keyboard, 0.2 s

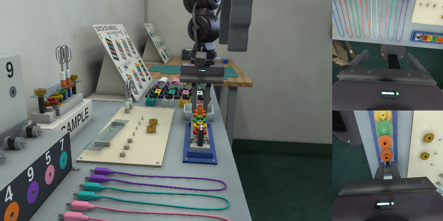R 96 223 763, 0 100 0, -100 0 10, 19. L 85 19 393, 0 100 0, 9 0 100, 110. Base. Camera 1082, 1 29 96, 100 -2 0

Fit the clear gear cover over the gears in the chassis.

R> a1 r24
